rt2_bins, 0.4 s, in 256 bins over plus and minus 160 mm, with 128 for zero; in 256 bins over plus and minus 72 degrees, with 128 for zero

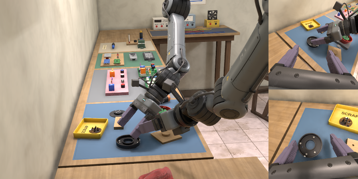R 397 2 50, 69 27 -67, 38 -93 1, 94. L 321 146 131, 50 -71 -50, -82 -57 1, 80. Base. Camera 425 1007 544, -5 -94 -33, -100 7 -4

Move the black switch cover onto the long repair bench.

0 128 128 128 128 128 128 0 128 128 128 128 128 128 38 128 128 128
